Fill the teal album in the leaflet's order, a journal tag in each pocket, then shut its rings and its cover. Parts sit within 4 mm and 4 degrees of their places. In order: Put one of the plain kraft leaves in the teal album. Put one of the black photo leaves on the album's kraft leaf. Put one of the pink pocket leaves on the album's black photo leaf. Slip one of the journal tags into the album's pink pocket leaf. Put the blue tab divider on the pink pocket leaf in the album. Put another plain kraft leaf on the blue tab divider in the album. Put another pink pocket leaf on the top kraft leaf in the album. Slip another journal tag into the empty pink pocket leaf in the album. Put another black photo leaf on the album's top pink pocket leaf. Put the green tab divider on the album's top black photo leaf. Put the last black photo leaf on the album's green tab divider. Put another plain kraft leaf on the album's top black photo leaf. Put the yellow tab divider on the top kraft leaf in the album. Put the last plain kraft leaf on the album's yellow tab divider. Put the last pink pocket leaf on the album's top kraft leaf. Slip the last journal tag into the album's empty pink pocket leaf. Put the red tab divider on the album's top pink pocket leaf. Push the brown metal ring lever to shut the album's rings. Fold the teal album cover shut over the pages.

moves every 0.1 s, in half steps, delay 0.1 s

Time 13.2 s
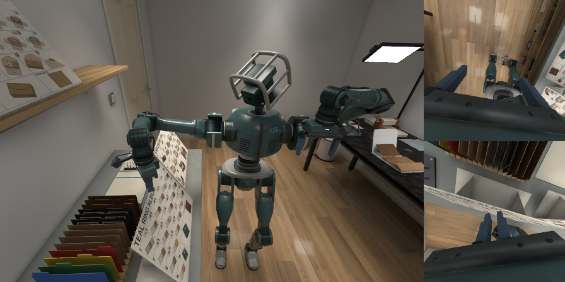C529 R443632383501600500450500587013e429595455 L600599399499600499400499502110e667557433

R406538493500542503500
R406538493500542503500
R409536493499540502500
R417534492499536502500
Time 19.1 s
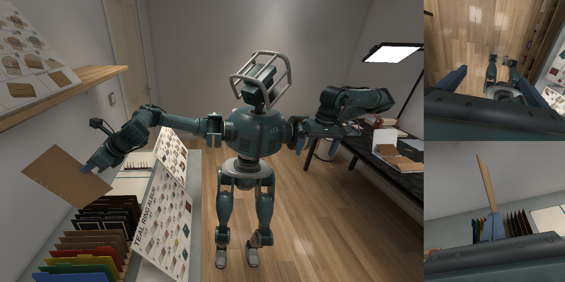C529 R408594366419558496495501600000e438580440 L600599399499600499400499502110e667557433

hold
B494502493
R500500500499500502500 B482506481
B467511468
B456516457
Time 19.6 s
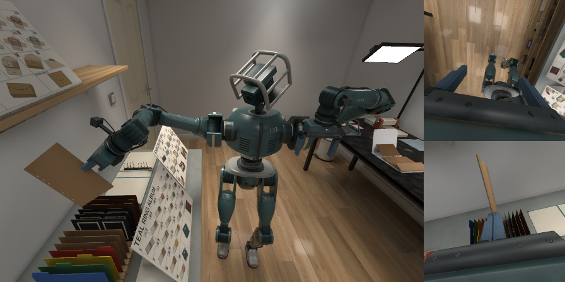C529 R405595376418558499499501600000e439580454 L599599402500600500400500505110e667557435

B448519449
B444521443
B443521442
B445520445
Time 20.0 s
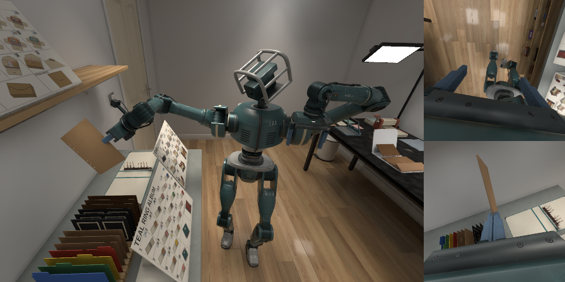C529 R401594425419558511515501599000e446580498 L596599420499600500402500521110e668557441

B451518451
B459515458
B471510470
B483506483
